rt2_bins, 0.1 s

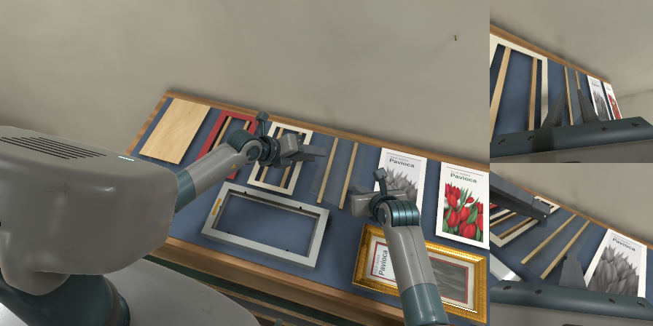R 728 -225 31, 67 34 -66, 45 -89 0, 0. L 780 -92 69, 58 -61 -53, 0 -65 76, 32. Base. Camera -16 -173 1004, 59 22 -78, 34 -94 -1

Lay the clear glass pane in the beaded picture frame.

0 128 128 128 128 128 128 255 128 122 126 128 128 128 191 128 128 128
